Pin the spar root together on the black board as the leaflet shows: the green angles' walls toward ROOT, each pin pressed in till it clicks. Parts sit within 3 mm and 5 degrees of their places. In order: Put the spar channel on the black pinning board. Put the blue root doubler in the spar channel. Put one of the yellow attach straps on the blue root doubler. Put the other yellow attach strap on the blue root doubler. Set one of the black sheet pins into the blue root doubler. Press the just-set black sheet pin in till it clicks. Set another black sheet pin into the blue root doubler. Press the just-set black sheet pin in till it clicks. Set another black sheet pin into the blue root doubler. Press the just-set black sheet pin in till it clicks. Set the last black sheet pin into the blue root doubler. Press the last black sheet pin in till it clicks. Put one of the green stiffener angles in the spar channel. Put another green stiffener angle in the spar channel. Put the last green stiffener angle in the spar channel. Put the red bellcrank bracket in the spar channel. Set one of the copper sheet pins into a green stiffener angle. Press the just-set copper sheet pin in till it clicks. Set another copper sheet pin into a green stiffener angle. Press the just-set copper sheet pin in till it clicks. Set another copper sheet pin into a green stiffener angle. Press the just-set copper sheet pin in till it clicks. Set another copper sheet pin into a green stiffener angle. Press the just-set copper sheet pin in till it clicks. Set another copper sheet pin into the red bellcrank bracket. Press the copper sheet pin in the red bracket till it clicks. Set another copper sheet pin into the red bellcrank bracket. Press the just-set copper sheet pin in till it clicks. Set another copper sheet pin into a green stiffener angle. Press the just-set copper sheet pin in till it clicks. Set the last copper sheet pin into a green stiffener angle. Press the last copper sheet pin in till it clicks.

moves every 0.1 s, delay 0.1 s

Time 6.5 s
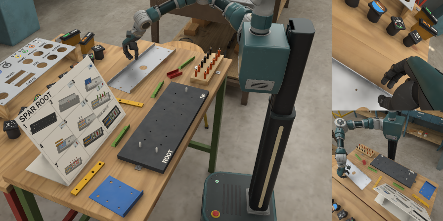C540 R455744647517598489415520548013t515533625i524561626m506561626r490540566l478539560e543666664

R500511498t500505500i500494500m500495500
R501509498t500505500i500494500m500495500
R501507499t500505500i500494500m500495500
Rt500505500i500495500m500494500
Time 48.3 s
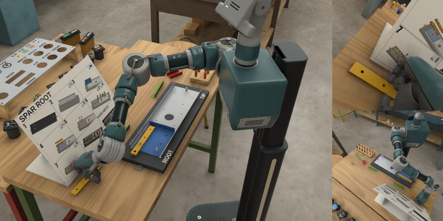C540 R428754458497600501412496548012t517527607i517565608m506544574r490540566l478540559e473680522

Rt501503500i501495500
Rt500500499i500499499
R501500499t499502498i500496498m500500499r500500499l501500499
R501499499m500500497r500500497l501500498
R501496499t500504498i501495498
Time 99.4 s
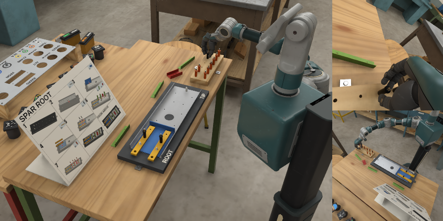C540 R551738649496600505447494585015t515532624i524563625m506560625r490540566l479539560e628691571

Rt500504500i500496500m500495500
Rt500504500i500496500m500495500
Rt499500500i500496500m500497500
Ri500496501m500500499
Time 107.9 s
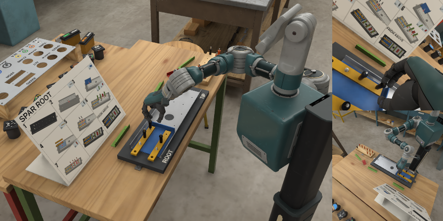C540 R487730512500600500408500540024t515527625i524567625m506566625r490541562l478540558e572693557

R501509499r500500502
R501508499r500500502
R501510500r500500502l501499501e502502501
R501513500
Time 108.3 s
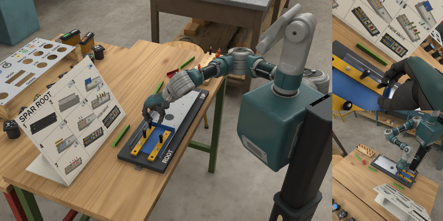C540 R487732512499600500408499539023t515527625i524565625m506565625r490541565l478540559e572694557

R501515500i500501501m500502501
R502516500m500503502
R502511500i500502502
R502511499m500504502
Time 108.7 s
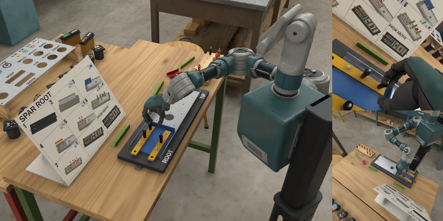C540 R487734512498600500408498539022t515527625i524564625m506564625r490541566l479539560e573695557

Ri500503502
Ri500504501m500504501
R502511499m501505501
R501505499
R500498498i500504501
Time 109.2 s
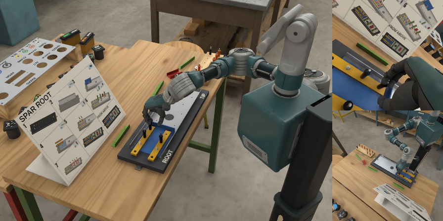C540 R487733512498600500408499539024t515527625i524566625m506567625r490541566l479539560e573695557

R499491498i500504501
R500483499m500502501
R504473505500501500500i500501500
R508468514500503500500i500498500m500498500
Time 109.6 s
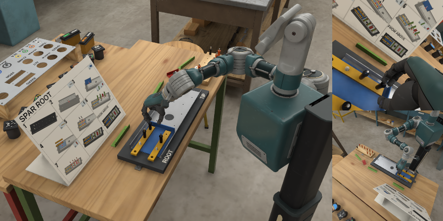C540 R487727513500600500408500540027t515527625i524569626m507570626r490541566l479539560e572691558

R514476529500506500500i500497499m500497499e519485514
R520488542500508500500e530491518
R524496548500509500500e537497519
R524500549501509500500
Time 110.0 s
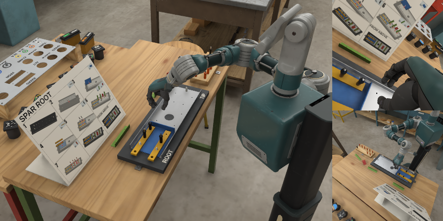C540 R495720529500600499413500550024t515527625i524566625m507567625r490541566l479539560e584687565

R523502548501509500500
R523503548501509500500
R523503548501510500500
R523503548501510500500e536499508
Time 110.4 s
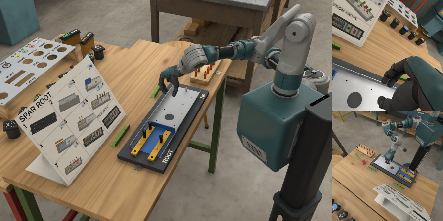C540 R504721549499600500420499560024t515527625i524566625m507567625r490541566l479539560e600688570

R523502548500509501500
R523502548500509501500
R523503548501509500500
R523502548501510500500
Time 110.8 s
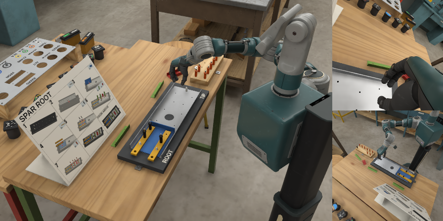C540 R514722570498600500429498571024t515527625i524566625m507567625r490541566l479539560e615688572

R523502548501510500500e523499500
R523502548501509500500e522497500
R523502548501509500500e519496500
R523502548501509500500
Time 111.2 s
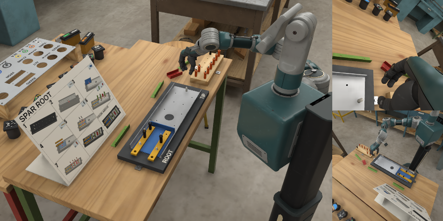C540 R524723592498600501440498580024t515527625i524566625m507567625r490541566l479539560e624687572

R523501548501509500500
R523502548501510500500
R523502547501510500500
R523502547501509500500
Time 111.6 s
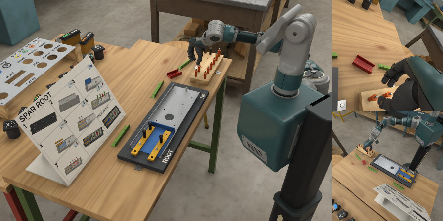C540 R536724617498600502454497589024t515527625i524566625m507567625r490541566l479539560e628687571

R523502547501509501500e501498500
R523502548501510500500e497498500
R523501548502510500500e493498501
R522502547502509500500e488499502
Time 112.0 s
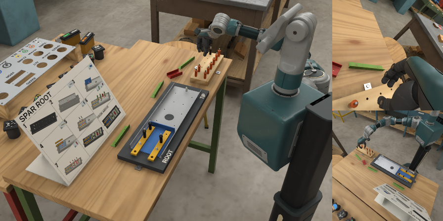C540 R545725636498600503465497594024t515527625i524566625m507567625r490541566l479539560e628686572

R523504547501509500500e485499501
R521507544501509500500e481501500
R514516530502506500500e484504500
R507525515502503500500
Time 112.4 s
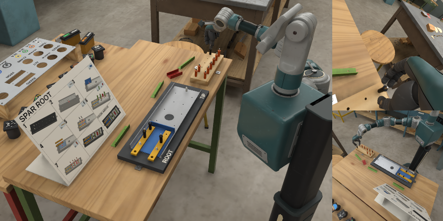C540 R554728656498600504478496597024t515527625i524566625m507567625r490541566l479539560e621686572

R503525504501502500500
R500521499
R499511498
hold
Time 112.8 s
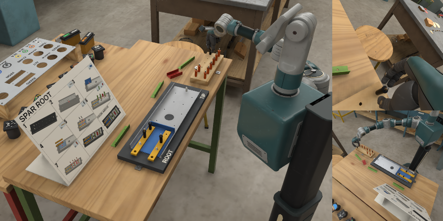C540 R556738659498600505480495598024t515527625i524566625m507567625r490541566l479539560e620690572

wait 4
R499499498
hold
hold
hold
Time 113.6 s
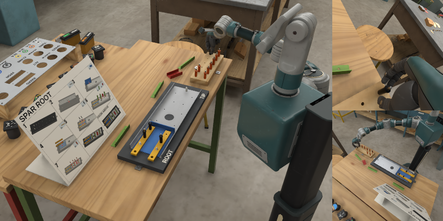C540 R555738659498600505480495598024t515527625i524566625m507567625r490541566l479539560e619690572

Rt500505500i500495500m500495500
hold
R500499499t500505500i500495500m500495500
Rt500505500i500495500m500494500
Rt500505500i500495500m500495500
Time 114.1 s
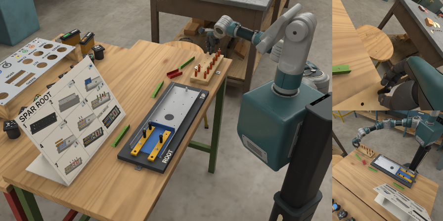C540 R555738659498600505480495598011t515534625i524560625m507560626r490541566l479539560e619690572

Rt500505500i500495500m500494500
Rt500505500i500495500m500494500
R500496498t500501500i500495500m500499500
R500481497500499500500t500503499i500498500m499498499
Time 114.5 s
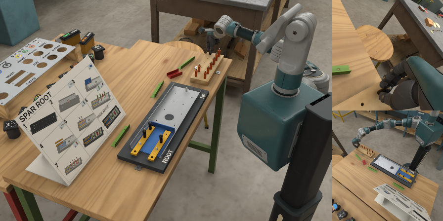C540 R555738659498600505480495598006t515535625i524555626m507556627r490541566l479539560e619690572

R498465495t500508498i499498499m499496498r500500499l500501498
R495456486500498500500i499499499r500500497
R490457474500496500500i499498499l501500497
R486471462500493500500r500500497l500500497
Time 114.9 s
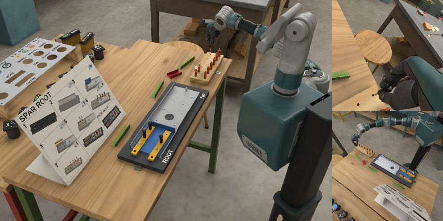C540 R553721653498600505476495597004t515537625i524556626m506556626r490541563l479539558e623684572

R483487452500491500500e519496499
R481497448500491500500
R480500447499491500500
R480502446499490500500
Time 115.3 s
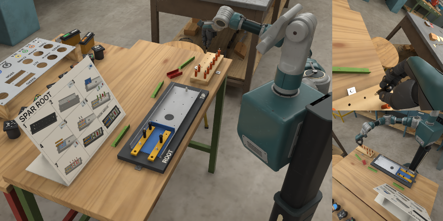C540 R545718632497600505464494593004t515537625i524556626m506556626r490540561l478539556e631684571

R480501446499490500500
R480501447499491500500
R480501447500491500500
R480501447500490500500e498501500
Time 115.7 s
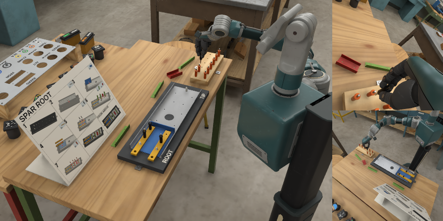C540 R537719609497600505451494587004t515537625i524556626m506556626r490540561l478539556e632686571

R480501447499490500500e494500501
R480501447499491500500e490502501
R480502446499491500500e485504501
R480501447500490500500e485501502
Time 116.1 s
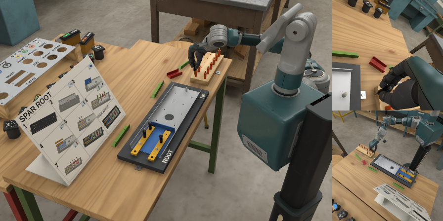C540 R528720587496600504439495579004t515537625i524556626m506556626r490540561l478539556e628687571

R481502447500490500500e480503501
R481500447500491500500e478503501
R480501447499491500500
R480502447500490499500
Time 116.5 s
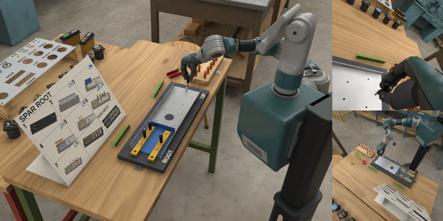C540 R520721564496600503428495570004t515537625i524556626m506556626r490540561l478539556e618688572

R480501447500490500500
R481501447500491500500
R481501447499491500500e466501495
R480501446499491500500
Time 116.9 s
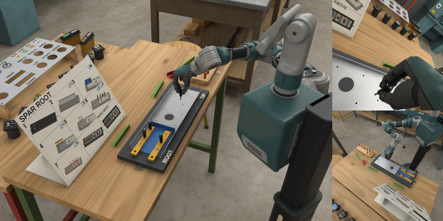C540 R512722541496600502419495559004t515537625i524556626m506556626r490540561l478539556e603689570

R481501447500490500500
R481501447500490500500
R481502447500491500500
R481505448500491500500e461501483
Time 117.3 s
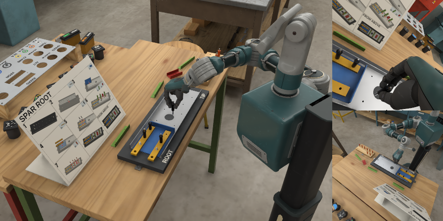C540 R502723516496600502411495545004t515537625i524556626m506556626r490540561l478539556e585690565

R483508454500492500500
R490515472500495500500
R497520490
R501515499
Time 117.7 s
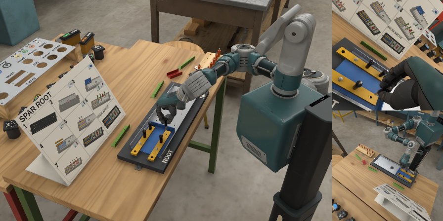C540 R498729506496600502408496539004t515537625i524556626m506556626r490540561l478539556e576693559

hold
hold
hold
hold
hold
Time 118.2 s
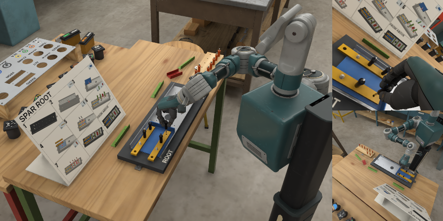C540 R499730506496600501408495539004t515537625i524556626m506556626r490540561l478540556e576694560

R500500499
R500501499t499506498i499496499r500501499l501501499
hold
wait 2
R500502500
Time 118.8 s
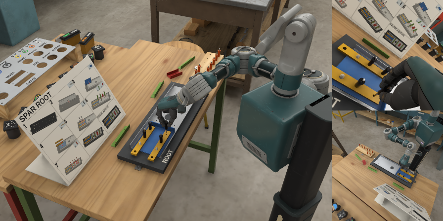C540 R499730506496600501408496539004t514536625i523555626m506556626r490541561l479540555e576694560

R500504500
R500505499
R500504498
R500503498
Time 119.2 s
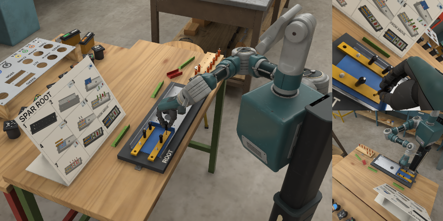C540 R499732507496600501408496539004t514536625i523555626m506556626r490541561l479540555e577695560

R500502499
R500501499
Rt501507498
hold
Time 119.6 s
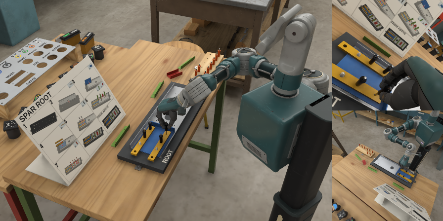C540 R499733507496600501408496539004t514536625i523555626m506556626r490541561l479540555e577696560

hold
R500502499t501511497i499495498m500494498
R500504499t502514495i499494497m500492496r500501498l500500498
R500505499t502515495
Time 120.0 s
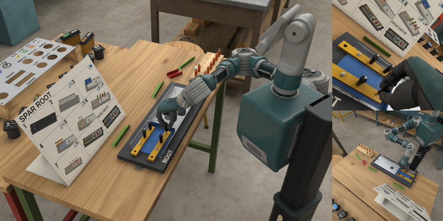C540 R499734507496600501408495539003t515537625i524554625m506556626r490542560l479541554e577696559

R500505499r500501497
R501507498i498493498l500501498
R501509498500500500500t501516494m499491496r499501498
R501509499t502518493i498492497r499501498
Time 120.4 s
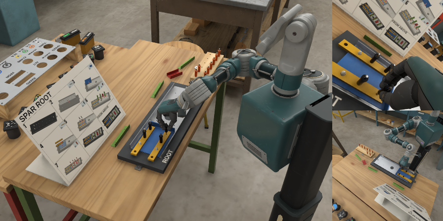C540 R499736507495600502408495539002t515538625i523554625m506556626r490543557l478541552e578698559

R501507499t502519493m499490496
Ri498491496
hold
hold
R499502499t501509497i499496499m500495498
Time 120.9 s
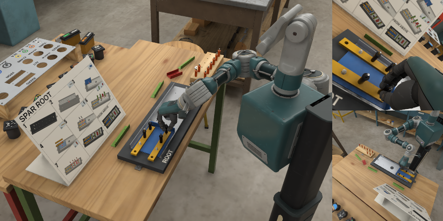C540 R499737507495600502408495539002t515538624i524554625m506556626r490543556l478542551e578698559

R499500499t500501500i500501500m500500501
R499499499t500499500m500501500
R500498498t500499500i500502500m500502500
R500491498t500499499m500502499
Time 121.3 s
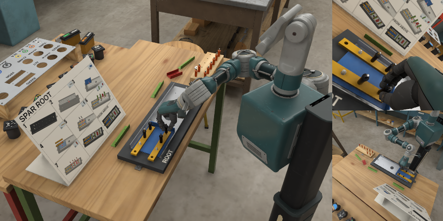C540 R499736507496600501408495539006t515536625i524556625m506557626r490543556l478542551e578698559

R500483498t500498500i500503500m500503500e497488501
R502480498499500498500t500492499i500509499m500508499r500498503l500499502e496484501
R505481496498500495500t500491499i500511499m500509498r500499503l500498505
R509489495t500494500i500507500m500506499r500498507l500499504
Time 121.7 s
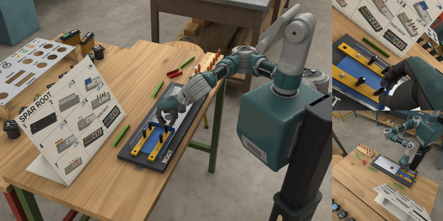C540 R500729506499600500408499539020t515529624i524564625m506565625r490542558l478540553e576693560

R511497495
R508504496r500500504l501500502
R503508497r500500502
R500509498r500500502
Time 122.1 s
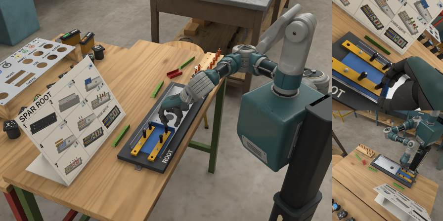C540 R503730505500600500408500539025t515527625i524567625m506567625r490541564l478540557e577693560

R499509499l500500502
R500508499
R500508499m501500501r500499501
R501510499m501500501
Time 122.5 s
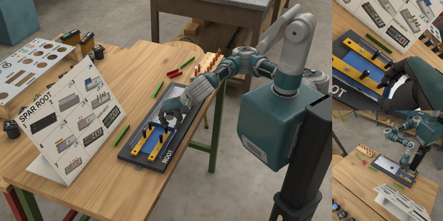C540 R503732505499600500408499539024t515527625i524565625m506566625r490541566l478540559e577695560

R501512500l501499501
R502514500
R501513500i500502501
hold
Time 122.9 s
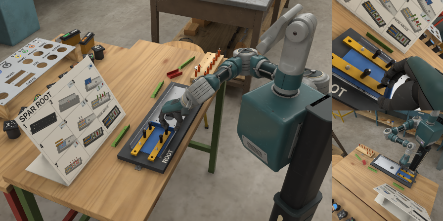C540 R503734505498600500408498539023t515527625i524564624m506564624r490540566l479539560e578697560

Ri499503502m500503502
Ri499504502
Rm500504502
R502510499t500501500m500503502
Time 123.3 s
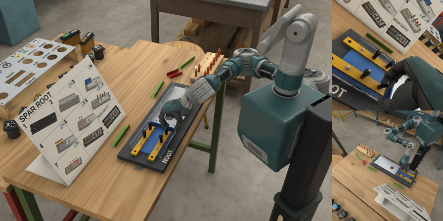C540 R503734505497600500408498539023t515527625i523564625m506565625r490540566l479539560e578697560

R501504499
R500497498i500504502m501503502
R500490498t500501500
R498485498
R487484500501500501500i500499500
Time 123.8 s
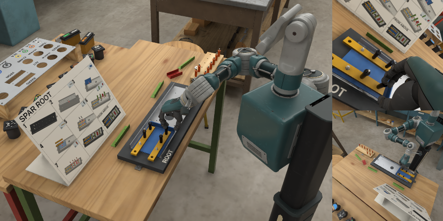C540 R502730505500600499408500540025t515528625i523569627m507567627r490540566l479539560e577695560

R473489502501499502500i500497499m500499499e486490493
R461496503501499503500m500498499e483492491
R454501504502500504500i500498499
R451504505502500504500
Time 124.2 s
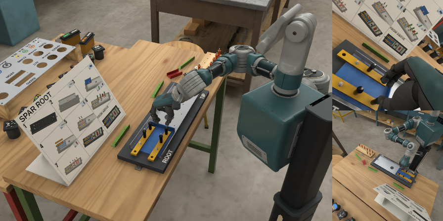C540 R487728507496600501408496539022t515528625i523566626m507566626r490540566l479539560e570691556

R451505505502499504500e479498484
R452506504502499505500e478488484
R452507504502499505500e479490483
R455513505502500505500e481501481
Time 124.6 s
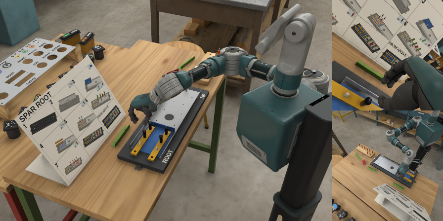C540 R468730509491600504408490538022t515528625i523565626m507566626r490540566l479539560e560688548

R462520504502500504500e483511480
R478525502e491520485
R493525500
R500516499
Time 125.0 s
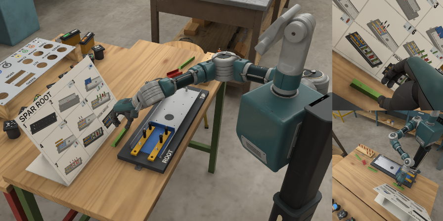C540 R454738511488599505408487537022t515528625i523565626m507566626r490540566l479539560e555694542

R502506499500500501500
hold
hold
hold
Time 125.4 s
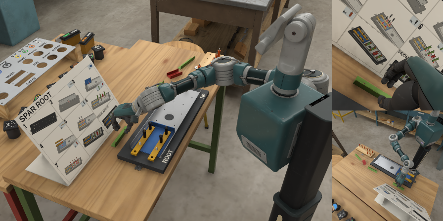C540 R454741511487599505408486537022t515528625i523565626m507566626r490540566l479539560e556696542

hold
hold
R501499500
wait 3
R501506499t500505500i500494500m500494500
R500512499
R500514499t500505500i500494500m499494500
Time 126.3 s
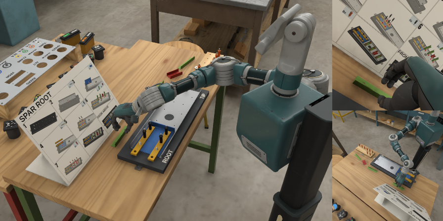C540 R455743511487599505408486537017t515530625i523563626m507563626r490540566l479539560e556697542

R501513499t500505500i500493500m499493500
R501510500t500505500i500494500m500494500
R501507500t500505499i500493499m500494499
R501504499t500505500i500494499m500495499
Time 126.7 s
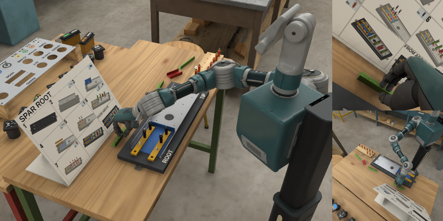C540 R454748511487599505408486537002t515537625i524554626m506554626r490540566l479539560e556700541

R501501499t500505500
R501497499t500502499i500499499m500499499
R501493500t501507497i499497498m500497498r500501498l500501498
R502482502500502500500r500500497l501500497
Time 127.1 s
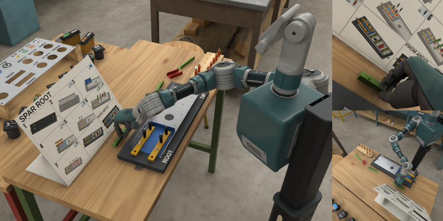C540 R454748511487599505408486537000t515538625i524552625m506553625r490540566l479539559e556699541

R504473506499506499500t501508497i499496499m500496498l501500497
R509473513499514498500r500500497l501500498e500484505
R514480519499520497500t500507498r500500497l500500498e500487504
R517488520498523497500m499496499l500500498e500494502
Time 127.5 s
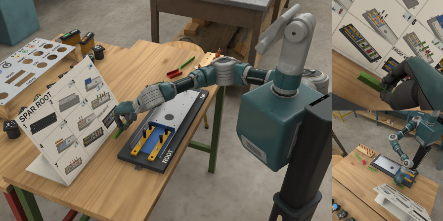C540 R457738515489599506414488550000t515539624i524552625m507552625r490540563l479539556e556694543

R518494519498524497500r500500497l500500498e499498500
R519496517498525497500e499499499
R520497514497525497500t501508498r500501498l500501498e497493499
R521497511497525497500e497487500
